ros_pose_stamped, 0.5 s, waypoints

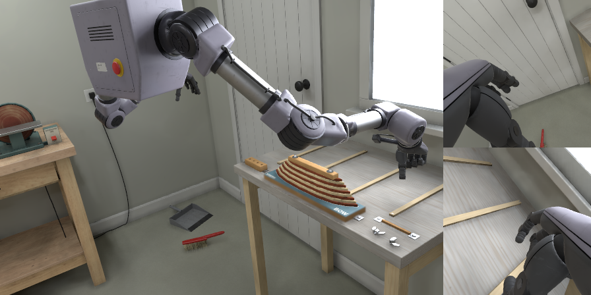R 510 -570 95, 0 0 -100, 98 18 0, 33, tips 15 13 111, 24 79 112, 5 44 74, -11 40 66, -27 37 59. L 459 354 293, 1 0 -100, -100 1 -1, 96, tips 15 12 123, 26 -105 124, 5 -106 125, -16 -106 122, -39 -100 104. Base. Camera -596 -930 661, 64 68 -36, 68 -72 -13
right_pose: {position: {x: 0.5096, y: -0.5695, z: 0.0946}, orientation: {x: -0.642, y: -0.767, z: 0.002, w: 0.001}}
right_gripper: {position: 0.0329}
right_thumb: {thumb_x: 0.0154, thumb_y: 0.0134, thumb_z: 0.1110}
right_index: {index_x: 0.0238, index_y: 0.0790, index_z: 0.1119}
right_middle: {middle_x: 0.0050, middle_y: 0.0436, middle_z: 0.0738}
right_ring: {ring_x: -0.0113, ring_y: 0.0399, ring_z: 0.0658}
right_little: {little_x: -0.0270, little_y: 0.0375, little_z: 0.0593}
left_pose: {position: {x: 0.4594, y: 0.3537, z: 0.2935}, orientation: {x: -0.702, y: 0.712, z: -0.001, w: 0.003}}
left_gripper: {position: 0.0960}
left_thumb: {thumb_x: 0.0150, thumb_y: 0.0122, thumb_z: 0.1230}
left_index: {index_x: 0.0259, index_y: -0.1054, index_z: 0.1244}
left_middle: {middle_x: 0.0050, middle_y: -0.1062, middle_z: 0.1253}
left_ring: {ring_x: -0.0161, ring_y: -0.1063, ring_z: 0.1217}
left_little: {little_x: -0.0393, little_y: -0.1002, little_z: 0.1037}
base: {forward: 0.0000, left: 0.0000, turn_left: 0.000}

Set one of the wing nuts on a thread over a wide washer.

right_pose: {position: {x: 0.5095, y: -0.5693, z: 0.0948}, orientation: {x: -0.642, y: -0.767, z: 0.002, w: -0.001}}
right_gripper: {position: 0.0333}
right_thumb: {thumb_x: 0.0153, thumb_y: 0.0134, thumb_z: 0.1110}
right_index: {index_x: 0.0238, index_y: 0.0791, index_z: 0.1119}
right_middle: {middle_x: 0.0050, middle_y: 0.0438, middle_z: 0.0734}
right_ring: {ring_x: -0.0115, ring_y: 0.0398, ring_z: 0.0659}
right_little: {little_x: -0.0273, little_y: 0.0375, little_z: 0.0585}
left_pose: {position: {x: 0.4596, y: 0.3537, z: 0.2936}, orientation: {x: -0.702, y: 0.712, z: -0.002, w: 0.004}}
left_thumb: {thumb_x: 0.0150, thumb_y: 0.0120, thumb_z: 0.1231}
left_little: {little_x: -0.0397, little_y: -0.1001, little_z: 0.1038}
base: {forward: -0.1157, left: -0.0290, turn_left: -0.102}
